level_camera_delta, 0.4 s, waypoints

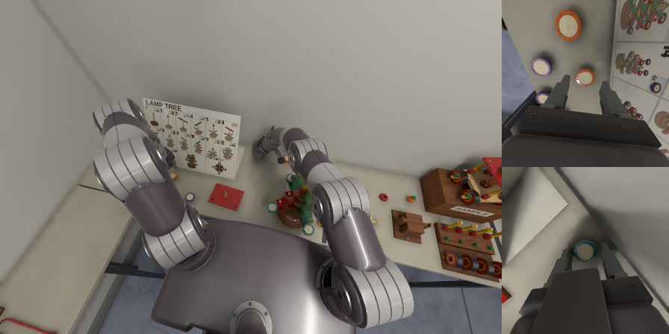R 50 844 563, -24 94 23, 69 0 72, 56. L -359 806 442, 0 100 0, 48 0 88, 56. Base. Camera 863, 0 86 50, 100 0 0

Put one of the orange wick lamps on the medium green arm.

R502494500500501500475 L501501500500501500500 B500500500
